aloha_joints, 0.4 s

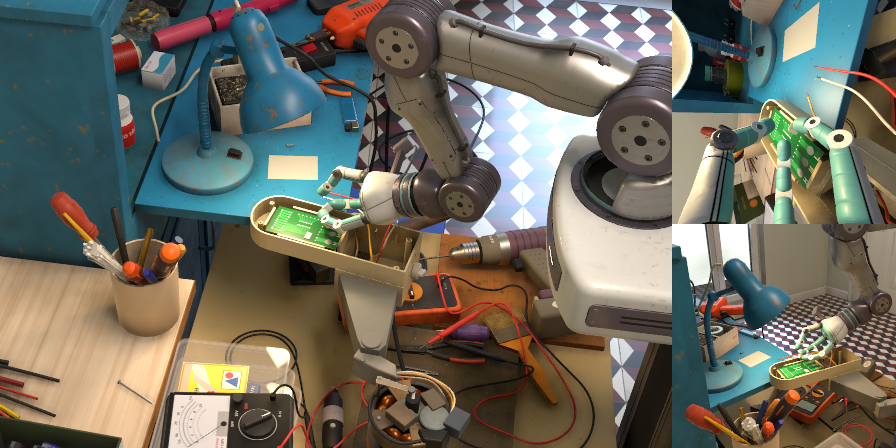R joints 20 82 133 -95 -170, 428 -136 50, 81 -30 -50, -40 33 -85, 22, tips 0 -18 123, 15 9 123, -16 9 123. Torso joints 686. Camera 310 1024 1103, 7 -73 -68, -99 -13 4
[0.356, 1.428, 2.317, -1.655, -2.966, 0.19, 0.000, -0.018, 0.123, 0.015, 0.009, 0.123, -0.016, 0.009, 0.123, 0.686]

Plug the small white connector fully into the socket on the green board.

[0.345, 1.412, 2.322, -1.628, -2.953, 0.19, 0.000, -0.017, 0.123, 0.015, 0.009, 0.123, -0.015, 0.009, 0.123, 0.686]
